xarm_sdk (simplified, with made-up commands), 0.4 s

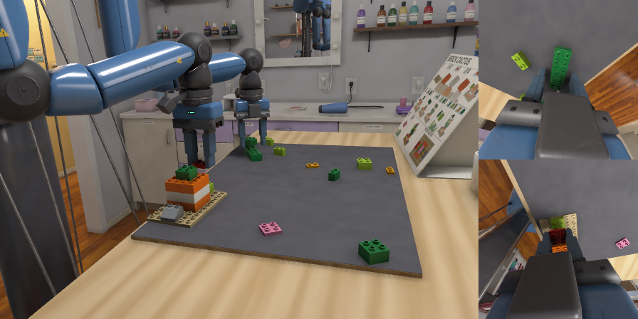R 273 55 90, 0 0 -100, 98 -22 0, 31. L 339 355 53, 0 0 -100, -94 -35 0, 49. Base. Camera 497 -671 321, -18 94 -29, 98 18 -5
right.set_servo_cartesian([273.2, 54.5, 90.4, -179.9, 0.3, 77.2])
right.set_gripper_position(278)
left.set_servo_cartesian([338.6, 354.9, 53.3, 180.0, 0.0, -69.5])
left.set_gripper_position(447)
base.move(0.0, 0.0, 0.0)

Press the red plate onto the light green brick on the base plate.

right.set_servo_cartesian([273.5, 53.9, 57.4, -179.9, 0.2, 77.2])
right.set_gripper_position(0)
left.set_servo_cartesian([339.0, 355.0, 53.5, 179.9, 0.0, -69.5])
base.move(0.0, 0.1, 0.0)
